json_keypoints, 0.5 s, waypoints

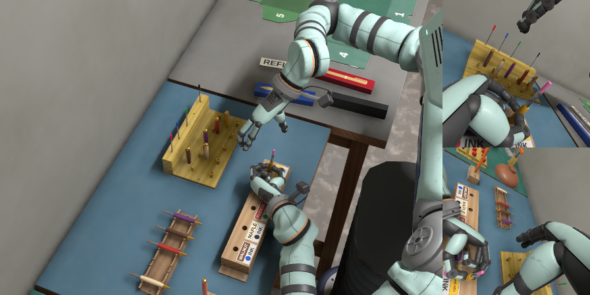R 427 -30 1013, 0 1 -100, 74 67 0, 81, tips 13 -10 103, 18 89 104, 3 89 105. L 407 -32 914, -8 -97 -22, -99 6 9, 0, tips 14 -30 90, 15 -48 92, 6 -37 54. Base. Camera 319 777 1999, 15 -60 -78, -97 -24 0
{"right": {"points": [427.8, -30.2, 1132.7, 390.0, -63.2, 1012.6, 464.8, 4.1, 1012.8], "thumb": [13.1, -10.4, 103.3], "index": [17.6, 89.0, 104.2], "middle": [3.2, 89.1, 105.4]}, "left": {"points": [416.7, 85.0, 941.3, 397.3, -30.9, 915.3, 417.2, -32.1, 913.5], "thumb": [14.3, -30.3, 89.7], "index": [15.5, -48.3, 92.2], "middle": [5.6, -37.5, 53.8]}, "base": [0.0, 0.0, 0.000]}

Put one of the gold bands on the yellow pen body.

{"right": {"points": [455.4, -32.5, 1133.0, 428.6, -60.6, 1013.2, 481.3, -5.3, 1012.8], "thumb": [13.0, 2.7, 104.3], "index": [17.5, 70.7, 105.5], "middle": [3.3, 70.6, 105.5]}, "left": {"points": [415.6, 85.1, 941.5, 396.3, -30.9, 915.4, 416.2, -32.1, 913.6], "thumb": [14.8, -31.5, 89.7], "index": [16.2, -42.6, 88.7], "middle": [5.6, -37.0, 54.5]}, "base": [0.0, 0.1, 0.000]}
